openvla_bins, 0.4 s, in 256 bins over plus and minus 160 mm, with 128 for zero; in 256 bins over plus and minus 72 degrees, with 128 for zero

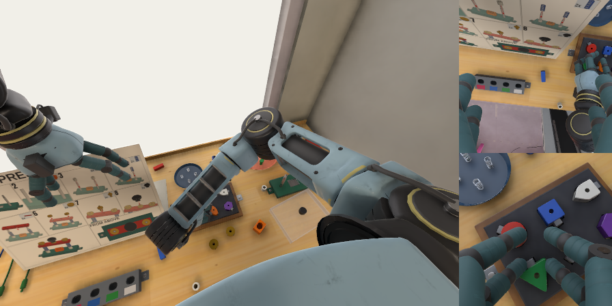R -104 183 594, 14 6 99, 97 19 -14, 16, tips 19 -16 131, 19 16 131, -19 17 131, -19 -17 131. L -285 56 352, 0 62 79, 91 -33 26, 112, tips 19 66 131, 19 -66 131, -19 -66 131, -19 66 131. Base. Head -25 52. Camera 632, 0 -61 -79

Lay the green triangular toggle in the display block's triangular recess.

128 130 129 128 128 128 36 128 128 128 128 128 128 128 128 128 128 128 128 128 128 128 128 128 128 255 128 128 128 128 128 128 128 128 128 128 128 128 128 128 128 128 128
